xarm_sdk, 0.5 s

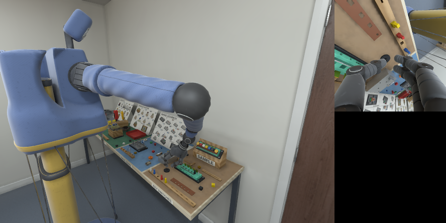R 460 -406 89, -14 49 -86, -74 53 42, 18, tips 0 -22 177, 15 19 178, -15 19 178. Base. Camera -179 -1102 720, 64 72 -26, 75 -67 -1
arm.set_servo_cartesian([459.7, -406.1, 89.4, 154.0, 17.0, -133.7])
arm.set_gripper_position(103)
arm.move_thumb(0.0, -21.6, 177.0)
arm.move_index(15.2, 19.3, 177.6)
arm.move_middle(-15.2, 19.2, 178.3)
base.move(0.0, 0.0, 0.0)

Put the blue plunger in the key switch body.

arm.set_servo_cartesian([391.1, -333.1, 65.6, 154.4, 17.9, -132.6])
arm.set_gripper_position(100)
arm.move_thumb(0.0, -21.2, 177.3)
arm.move_index(15.2, 19.2, 177.7)
arm.move_middle(-15.2, 19.1, 178.4)
